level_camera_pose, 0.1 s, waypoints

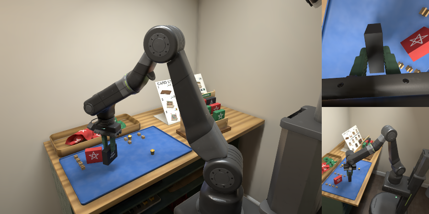R -240 498 791, -3 100 1, -93 -3 36, 26. Base. Camera 618, -1 36 93, 100 2 0
R440625448497600501407497536026 B500500500

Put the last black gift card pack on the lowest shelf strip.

R462620458496600502411496546000
